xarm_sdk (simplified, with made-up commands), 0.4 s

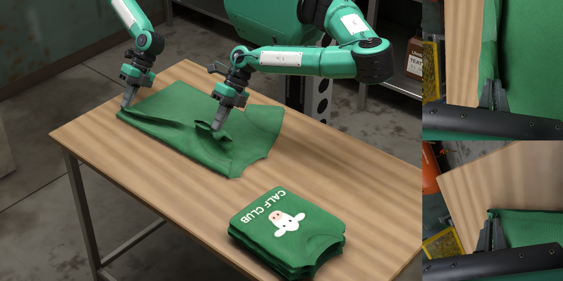R 621 -129 42, 59 -1 -81, -81 1 -59, 3. L 544 210 81, 59 0 -81, -81 0 -59, 4. Base. Camera 1554 1310 1177, -53 -59 -61, -72 69 -5
right.set_servo_cartesian([620.8, -129.4, 42.4, -143.9, -0.2, -90.6])
right.set_gripper_position(26)
left.set_servo_cartesian([543.5, 209.9, 81.5, -144.1, -0.2, -90.3])
left.set_gripper_position(28)
base.move(0.0, 0.0, 0.0)

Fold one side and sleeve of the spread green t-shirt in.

right.set_servo_cartesian([614.7, -129.5, 30.1, -137.3, 0.0, -90.6])
right.set_gripper_position(0)
left.set_servo_cartesian([522.8, 209.6, 42.9, -137.7, -0.3, -90.3])
left.set_gripper_position(41)
